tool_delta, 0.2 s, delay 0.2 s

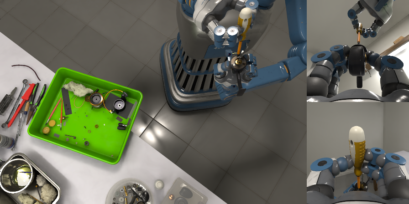R 186 435 306, 63 -13 -76, -74 21 -65, 12, tips 0 -18 107, 15 17 109, -15 16 109. L 221 581 291, -18 -98 -9, -98 18 1, 23, tips 0 23 115, 15 -22 117, -15 -23 117. Camera 901, 0 95 31, 100 0 0

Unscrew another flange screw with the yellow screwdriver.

R500498500500500500488t500508495i500490494m500493495 L500500501500500500485t500484491i492513493m508513494
